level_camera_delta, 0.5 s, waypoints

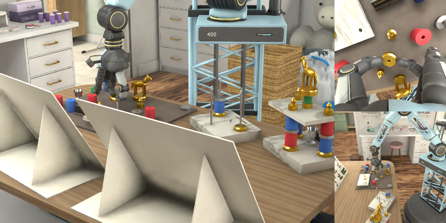R -189 609 1847, -1 100 0, -48 0 88, 32, tips 0 -30 159, 30 104 173, 0 25 159, -30 107 170. Camera 659, -1 34 94, 100 2 0

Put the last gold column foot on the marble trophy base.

R500490500500500500485t500513494i500504497m500482492r500489506
